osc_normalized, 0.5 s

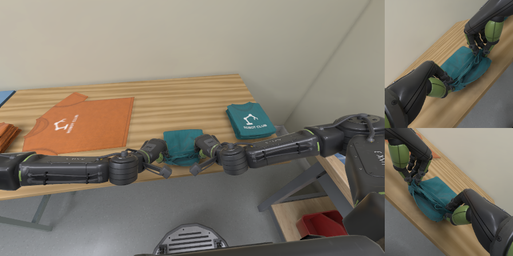R 406 -60 64, 16 14 -98, 93 31 20, 3, tips 15 38 126, 21 55 127, 4 56 126, -13 48 122, -27 49 109. L 401 75 65, 15 -15 -98, -93 31 -19, 0, tips 16 -38 125, 23 -51 126, 5 -50 125, -12 -47 122, -28 -49 109. Base. Head -5 50. Camera 99 -7 594, 64 -6 -77, -9 -100 0

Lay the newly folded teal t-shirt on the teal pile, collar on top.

[0.073, -0.001, 0.162, 0.051, 0.013, -0.067, 1.00, 0.000, 0.000, 0.000, 0.000, 0.000, 0.000, 0.000, 0.000, 0.000, 0.000, 0.000, 0.000, 0.000, 0.000, 0.000, 0.074, 0.006, 0.158, -0.051, -0.004, 0.065, 1.00, 0.000, 0.000, 0.000, 0.000, 0.000, 0.000, 0.000, 0.000, 0.000, 0.000, 0.000, 0.000, 0.000, 0.000, 0.000, 0.000, 0.000, 0.000, 0.000, 0.000]
